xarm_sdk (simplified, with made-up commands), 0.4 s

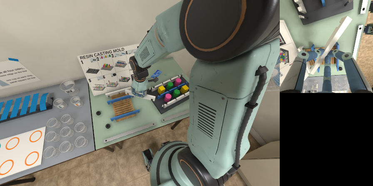R 378 67 948, 0 0 -100, -81 59 0, 6, tips 0 -15 146, 6 7 143, -5 7 143. Base. Camera 38 187 1515, 51 -18 -84, -33 -94 0
arm.set_servo_cartesian([377.8, 66.9, 948.1, 179.8, 0.2, -126.2])
arm.set_gripper_position(36)
arm.move_thumb(0.0, -15.0, 146.2)
arm.move_index(6.1, 7.0, 143.2)
arm.move_middle(-4.8, 7.1, 143.1)
base.move(0.0, 0.0, 0.0)

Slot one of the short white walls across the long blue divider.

arm.set_servo_cartesian([373.2, -43.9, 946.2, 180.1, 0.3, -159.4])
arm.set_gripper_position(59)
arm.move_thumb(0.0, 8.6, 132.3)
arm.move_index(-12.7, -7.4, 127.2)
arm.move_middle(13.7, -7.5, 127.2)
base.move(0.0, -0.1, 0.0)
